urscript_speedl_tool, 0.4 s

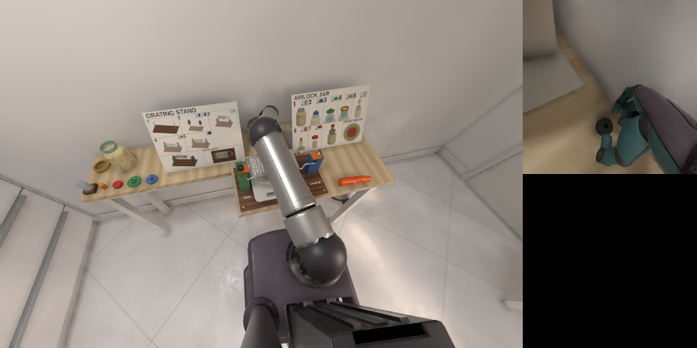R -37 758 765, 0 100 0, -60 0 80, 22, tips 16 21 106, 17 73 107, 6 44 74, -10 40 66, -22 39 60. Base. Camera 778, 0 85 53, 100 0 0

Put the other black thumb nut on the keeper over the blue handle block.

speedl(in_tool([-0.001, -0.004, 0.022, 0.00, 0.00, 0.00]), a=5)
rq_move(204)
set_thumb([0.000, 0.006, 0.000])
set_index([0.000, -0.007, 0.000])
set_middle([0.000, 0.000, 0.000])
set_ring([0.000, 0.000, -0.003])
set_little([0.002, 0.000, -0.003])
set_base([0.000, 0.000, 0.000])
